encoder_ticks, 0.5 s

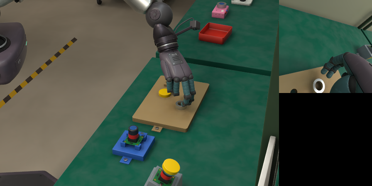R joints -31 66 -58 87 30 33 50, 623 -143 849, 0 0 -100, 35 -94 0, 42, tips 15 18 124, 24 76 126, 6 75 125, -10 40 66, -22 39 59. Torso joints 657. Camera 471 -1248 1577, 2 84 -54, 100 -5 -3
1694,2797,1383,3036,2386,2423,2614,42,15,18,124,24,76,126,6,75,125,-10,40,66,-22,39,59,657

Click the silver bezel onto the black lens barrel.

1697,2806,1390,3036,2389,2413,2615,42,14,18,125,24,76,126,6,76,125,-10,40,66,-22,39,59,657
